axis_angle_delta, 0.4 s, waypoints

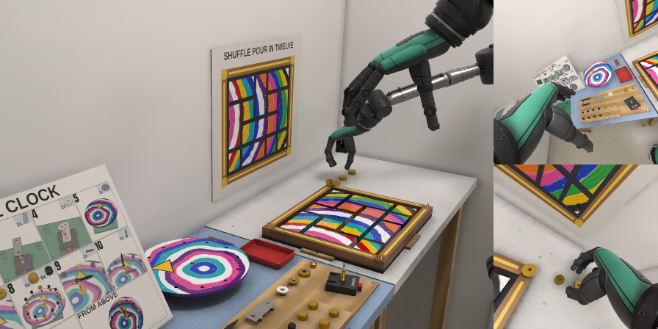R 524 -436 67, -1 0 -100, 91 -42 -1, 34, tips 15 22 124, 24 71 125, 6 71 126, -10 40 66, -21 39 59. L 376 308 387, 0 0 -100, -100 0 0, 96, tips 15 12 123, 21 -106 124, 4 -106 125, -13 -107 122, -28 -104 102. Base. Camera 364 1119 574, 26 -91 -32, -96 -28 1

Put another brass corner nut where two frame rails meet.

right position: -0.5 -3.8 -0.5; rotation: 0.01 -0.01 1.00 29.3; thumb: 0.0 0.0 0.0; middle: 0.0 0.1 0.0; ring: 0.0 0.0 0.0; little: 0.0 0.0 0.0
left position: 0.0 0.1 -0.1
base: 0.0 0.0 0.0
